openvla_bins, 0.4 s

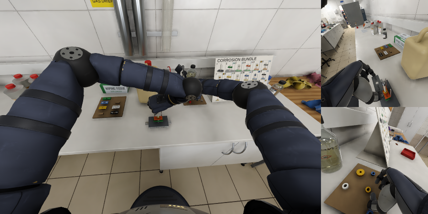R 237 -77 799, -2 36 93, 100 -6 5, 16, tips 17 25 107, 17 68 108, 7 44 74, -10 40 66, -21 39 60. L -15 -3 528, -3 33 94, 100 -6 5, 31, tips 15 -14 125, 14 -75 125, 6 -44 66, -10 -42 58, -21 -41 53. Base. Camera 562, 0 -68 -73

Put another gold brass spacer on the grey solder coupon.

128 128 128 128 128 128 43 128 128 128 128 128 128 128 128 128 128 128 128 128 128 128 127 119 137 129 145 115 41 128 128 128 128 128 128 128 128 128 128 128 128 128 128 128 128 128 128
